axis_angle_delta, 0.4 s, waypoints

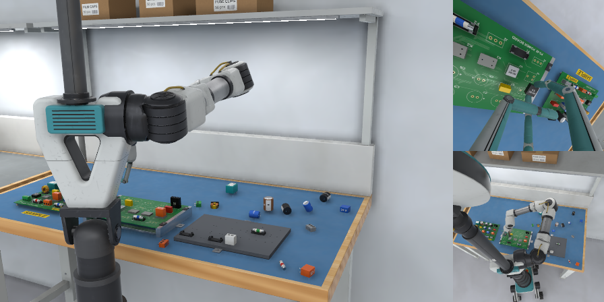R 393 75 78, 9 34 -94, 40 85 35, 48, tips 0 53 154, 20 9 202, -13 7 200. Base. Camera -1045 -452 599, 97 9 -25, 8 -100 -2

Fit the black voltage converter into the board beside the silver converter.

position: -1.6 0.7 -2.2; rotation: 0.25 -0.17 0.95 6.8; gripper: 3.3; thumb: 0.0 0.0 0.0; index: -0.8 -0.2 -0.2; middle: 1.0 -0.1 -0.3
base: 0.0 0.0 0.0
